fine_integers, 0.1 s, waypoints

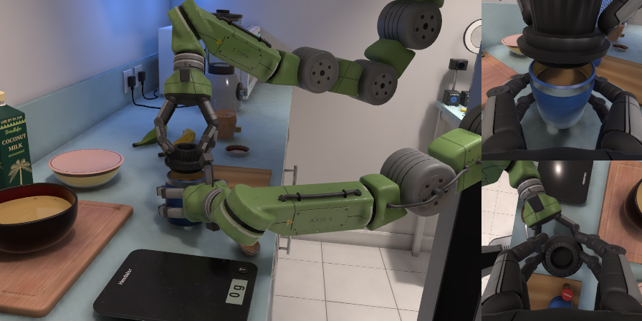R 652 13 156, 8 45 -89, 99 -17 0, 40, tips 19 -28 147, 18 28 146, -18 36 148, -18 -36 148. L 650 1 51, 25 -93 -27, -96 -26 0, 76, tips 19 46 147, 18 -46 146, -18 -47 147, -18 48 147. Base. Camera 745 843 437, -22 -91 -34, -97 22 4
65212,1307,15606,-21353,-17975,-5206,3977,1853,-2794,14673,1842,2783,14624,-1842,3572,14793,-1842,-3594,14804,64965,122,5139,16290,-12489,12351,7580,1875,4604,14652,1842,-4576,14645,-1842,-4717,14659,-1842,4755,14659,0,0,0

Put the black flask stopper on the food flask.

65170,1338,15670,-21407,-17941,-5151,3968,1851,-2810,14602,1842,2813,14631,-1842,-726,13188,-1842,804,13101,64940,69,5163,16390,-12414,12429,6209,1861,1539,14145,1842,227,13248,-1842,85,13362,-1842,-122,13368,-9,23,8
